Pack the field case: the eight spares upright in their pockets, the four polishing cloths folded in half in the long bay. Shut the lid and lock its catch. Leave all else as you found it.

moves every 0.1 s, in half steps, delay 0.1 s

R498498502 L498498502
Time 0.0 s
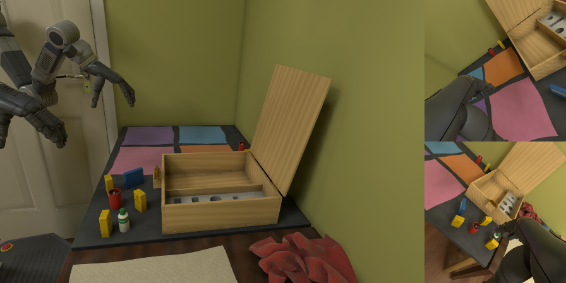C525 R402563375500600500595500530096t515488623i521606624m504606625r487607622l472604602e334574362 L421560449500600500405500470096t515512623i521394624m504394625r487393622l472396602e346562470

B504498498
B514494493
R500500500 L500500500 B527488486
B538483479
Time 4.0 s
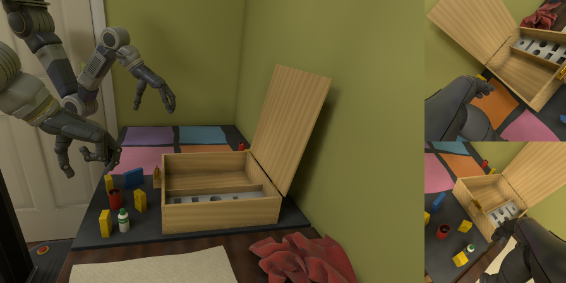C525 R439570362500600500582500557059t515510624i524584625m506585625r490540566l479539560e367573350 L454561446500600500401500515096t515512623i521394624m504394625r487393622l472396602e383569468

R514516515500470500500e510490473 L481504551500524500500
R514516515500472500500r501500500e509488467 L482502549500522500500
R509512512500478500500e507490474 L486502538500516500500
R506508507500486500500 L489500525500510500500
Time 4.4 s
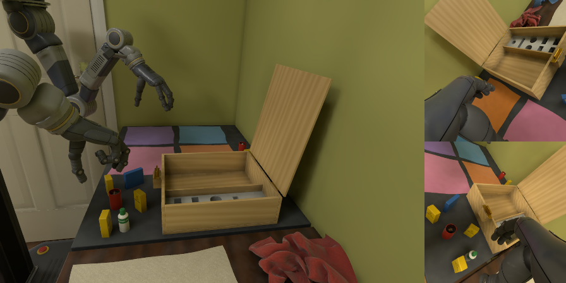C525 R443574365500600500568500573059t515510624i524584625m506585625r490540566l478539560e369571344 L451562457501600500405501531096t515512623i521394624m504394625r487393622l472396602e380571473

L492500512500506500500
R498500502
hold
hold
hold
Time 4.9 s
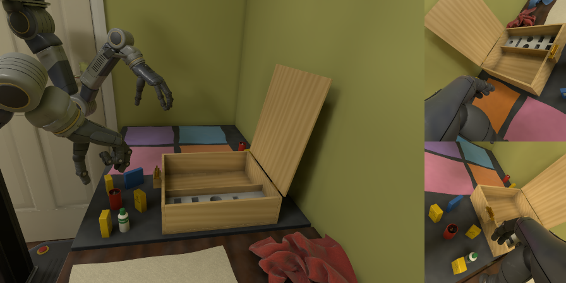C525 R444575366500600500565500576059t515510624i524584625m506585625r491540566l479539560e370571343 L450562459501600500406501535096t515512623i521394624m504394625r487393622l472396602e379571474

hold
R496498501
L497498503
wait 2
R501506504500492500500t500502500i500498500m500498500 L492500512500504500500
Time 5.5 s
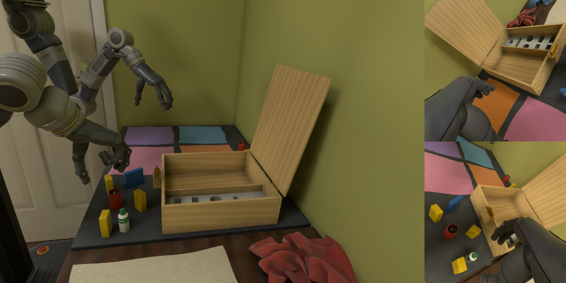C525 R443575366500600500565500576059t515510624i524584625m506585625r491540566l479539560e369571343 L450562459501600500406501535096t515512623i521394624m504394625r487393622l472396602e379571474

R503514505500484500500t500505500i500495500m500495500 L489502523500510500500
R504522509500476500500i500495500m500495500 L483502534498516500500
R507530511500472500500t500505500i500495500m500495500 L477502544498522500500
R508534510502470498500t500504500i500496500m500495500 L476504548500522500500
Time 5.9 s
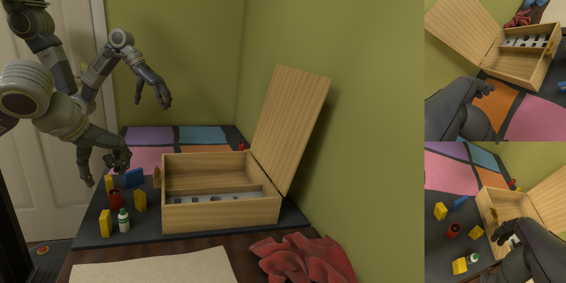C525 R444578366500600500556500583051t515513624i524580625m506581625r491540566l479539560e370570342 L448563464500600500409500541096t515512623i521394624m504394625r487393622l472396602e378571476

R508532510502468498500t499500500i500499500m500499500 L476504548500522500500
R508532510500468500500t500511499i499494500m500494499r500500499l500500499 L475504546500522500500
R510534510498468500500t500502500i500499500m500499500r499500500l501500500 L475504546500524500500
R510534510500468500500t501510499i500494500m500494499r500500499l500500499 L478504548500524500500
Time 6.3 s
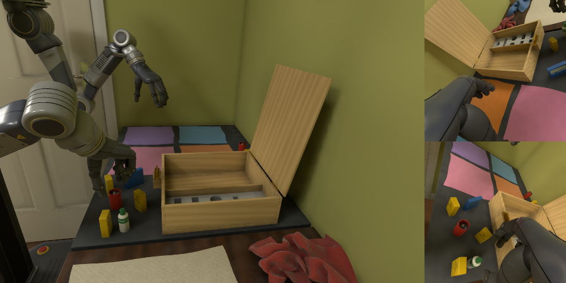C525 R447586369500600500535500594044t515517624i524576625m506577625r491540566l479539560e373569339 L443564474501600500417501556096t515512623i521394624m504394625r487393622l472396602e377572479

R508530508500470500500t500497500i501501500m500501500r500500501l500500501 L479502546500522500500e499498541
R506524509500476500500 L482502539500516500500e491498553
R504518507500482498500i500503500 L484502528500512502500e490498547
L491500514e493498526
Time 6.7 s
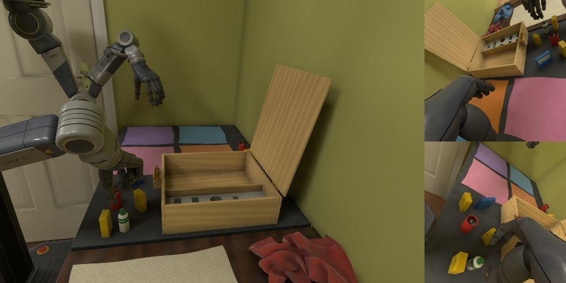C525 R449593370499600500513500599038t515521624i524574625m506574625r490540566l478539560e378567336 L439564483501600500427501569096t515512623i521394624m504394625r487393622l472396602e377572487

R498502500500498500500r500500499 L495500505
L498500498
hold
hold
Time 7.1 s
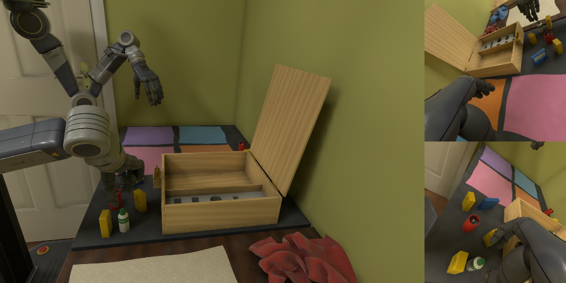C525 R449594371500600500509500600041t515519624i524575625m506575625r490540566l478539560e379566336 L438565485500600500429500571096t515512623i521394624m504394625r487393622l472396602e376571490

hold
R498506500
R498514500
R498524500
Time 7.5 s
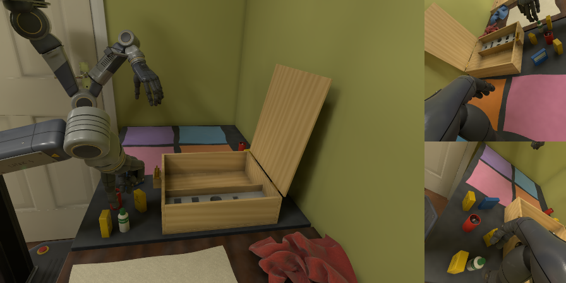C525 R449595371500600500509500600041t515519624i524575625m506575625r490540566l478539560e379566336 L438565485500600500429500571096t515512623i521394624m504394625r487393622l472396602e376571490

R498532500e493504504
R498534500
R498534498
R496534499
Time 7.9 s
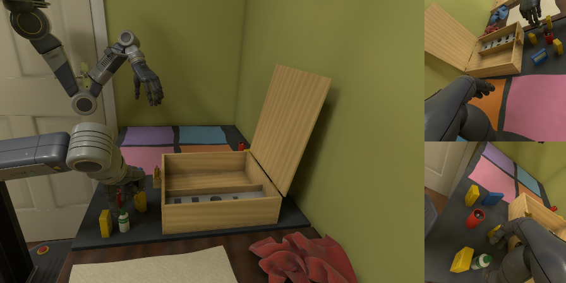C525 R449602371500600500509500600041t515519624i524575625m506575625r490540566l478539560e377567338 L438565485500600500429500571096t515512623i521394624m504394625r487393622l472396602e376571490

R496534501
R498526500
R498518500
R498510500
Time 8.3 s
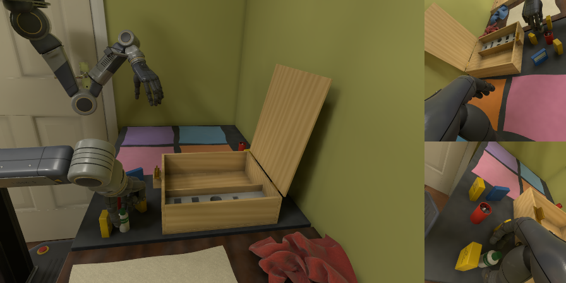C525 R449609371500600500509500600041t515519624i524575625m506575625r490540566l478539560e376569340 L438565485500600500429500571096t515512623i521394624m504394625r487393622l472396602e376571490

R498502500
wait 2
R500498500t500504500i500495500m500496500
R502500500
Rt500504500i500495500m500496500
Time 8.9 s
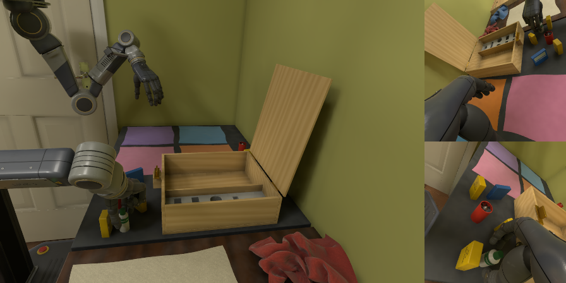C525 R449610371500600500509500600038t515520624i524573625m506573625r490540566l478539560e376569340 L438565485500600500429500571096t515512623i521394624m504394625r487393622l472396602e376571490

Rt500503500i500495500m500496500
Rt500503500i500495500m500496500
Rt500503500i500495500m500496500
R498498500t500503500i500495500m500496500
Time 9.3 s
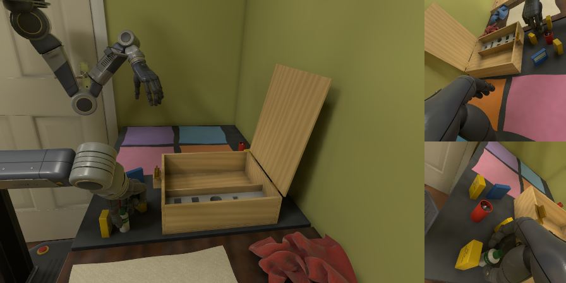C525 R450610371500600500509500600028t515524624i524567625m506568625r490540566l478539560e376569340 L438565485500600500429500571096t515512623i521394624m504394625r487393622l472396602e376571490

Rt500503500i500495500m500496500
Rt500503500i500495500m500496500
Rt500503500i500495500m500496500
R498496500500500498500t500499500i500499500m500496500
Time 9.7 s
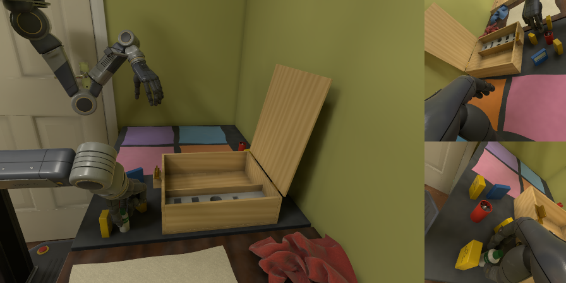C525 R450610371500600500509500600020t515527624i524562626m506564625r490540566l478539560e376569340 L438565485500600500429500571096t515512623i521394624m504394625r487393622l472396602e376571490

R498480500m500496500
R498462500500502500500m500496500
R498438500500506500500m500495500
R498422500500508500500t500503500i500498500m500499500l500500499e509488477
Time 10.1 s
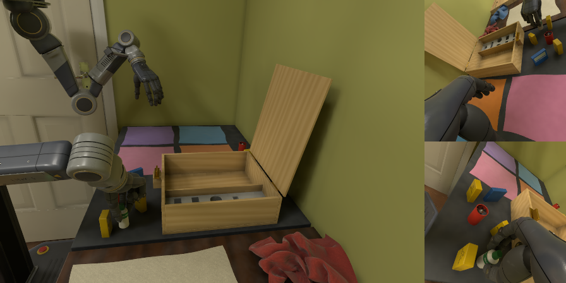C525 R450604371500600500510500599020t515525624i524561626m506560625r490540566l478539560e376569340 L438565485500600500429500571096t515512623i521394624m504394625r487393622l472396602e376571490

R500414500500508500500t500508499i499496499m500499499r500500499l501500498e516482472
R502418502502508500500r500500497l501500497e521482475
R514434507502514500500t500509498i499496498m500497498
R529454510500522500500t501509498i499495498m499496498r500500497l501500497
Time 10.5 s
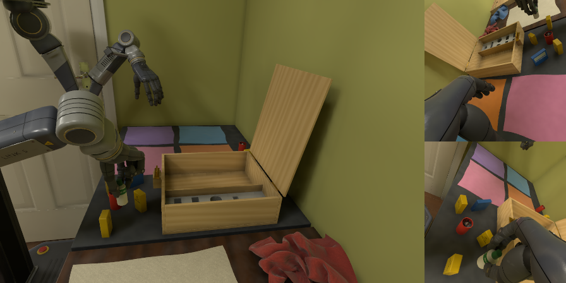C525 R450586371501600500517499599018t515527624i523560626m507560625r490540564l479539558e379565335 L438565485500600500429500571096t515512623i521394624m504394625r487393622l472396602e376571490

R542474513500526500500t501510498m499495498r500500497
R548490514500528500500t501509498l500500498
R551498515500530500500r500500497l500500498
R553500517500532498500l500500498
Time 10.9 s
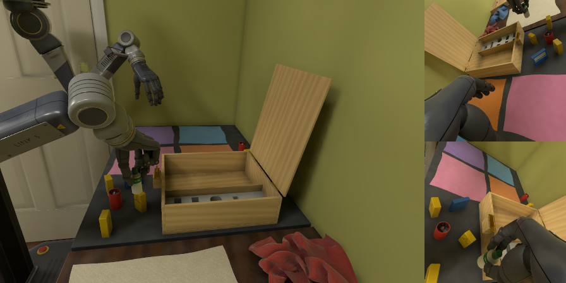C525 R460582374500600500537500593017t515527624i523560625m506559625r491540561l479539555e386563333 L438565485500600500429500571096t515512623i521394624m504394625r487393622l472396602e376571490

R553500517500532498500t501511497r500500497l500501498
R552498515500530498500t501512497i499494498m500495498l500501498
R552498515500530498500t501514496i499493498r499501498l500501498e529488502
R553498517500530498500m500494497
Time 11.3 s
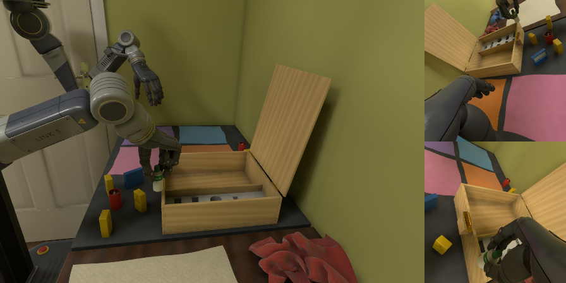C525 R473582377500600500558500582016t515527624i523560625m506559625r491540558l479540553e392562335 L438565485500600500429500571096t515512623i521394624m504394625r487393622l472396602e376571490

R553498517500530498500l500501499
R553498517500532498500t501513497r500501499
R551500517500532500500
R553498517500530500500
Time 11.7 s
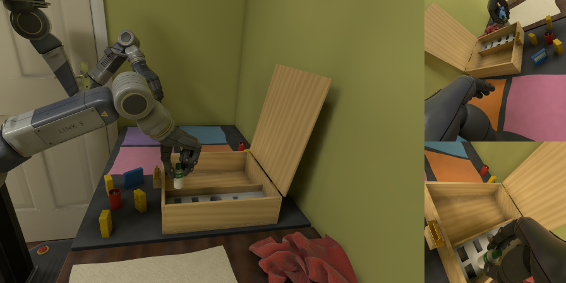C525 R485582381500600500575500566016t515528624i523560625m506559625r490541557l478541551e399559337 L438565485500600500429500571096t515512623i521394624m504394625r487393622l472396602e376571490

R553498517500530498500r500502499
R551498515500530498500
R539498512500524498500
R527498510500516498500
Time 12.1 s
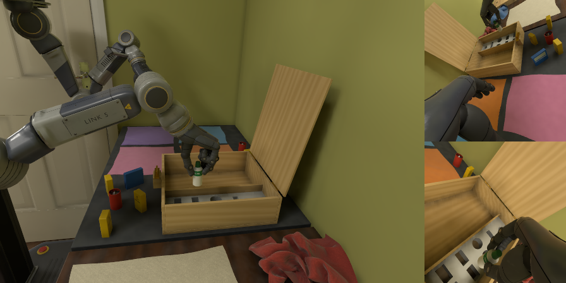C525 R496582384500600500588500548016t515528624i523560625m506559625r490543556l478541551e407557340 L438565485500600500429500571096t515512623i521394624m504394625r487393622l472396602e376571490

R513498505500510498500t500511497i499494498m500496498
Rt500509498i500495499m500497499
hold
hold
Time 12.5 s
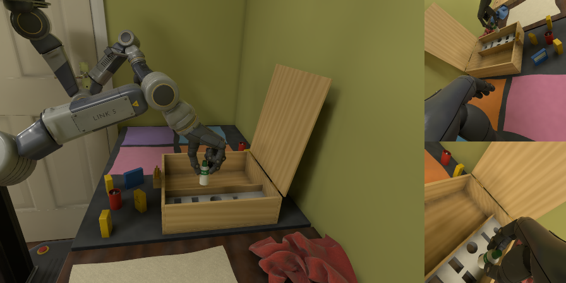C525 R499582385501600499591500542017t515528624i524560626m506560625r490543556l478541551e410556342 L438565485500600500429500571096t515512623i521394624m504394625r487393622l472396602e376571490

Ri499495498m500496498
R500498500
R511500502502502500500
R524502505502504500500
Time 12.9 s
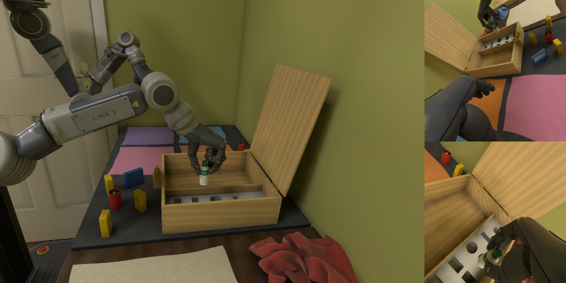C525 R500582385501600499591499542017t514527624i524560625m506559625r490543556l478541551e410556342 L438565485500600500429500571096t515512623i521394624m504394625r487393622l472396602e376571490

R541506507502508500500e530478508
R553508509504512499500
R557508510506512499500
R557508510506512499500t501511497i499495498m500495498
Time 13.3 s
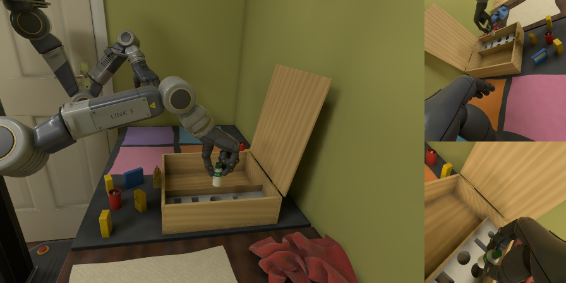C525 R510584387501600502593499536017t514527624i524560625m506559625r490543556l478541551e415552344 L438565485500600500429500571096t515512623i521394624m504394625r487393622l472396602e376571490

R556508510504512499500t502513496i498494498
R556506510504512499500m500494498
R557506510504512499500
R557508510503512497500i499493498
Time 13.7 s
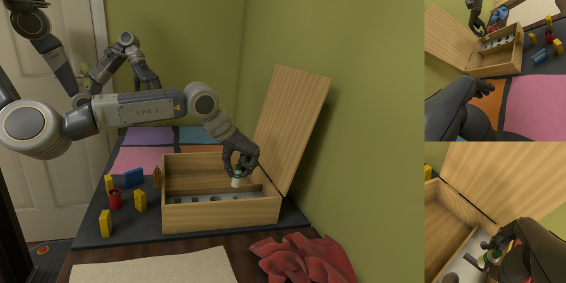C525 R523586389500600506596498527016t515528624i523560625m506559625r490543556l478541551e424546350 L438565485500600500429500571096t515512623i521394624m504394625r487393622l472396602e376571490

R556512510505512497500
R551520507506514499500
R536534504
R519544504
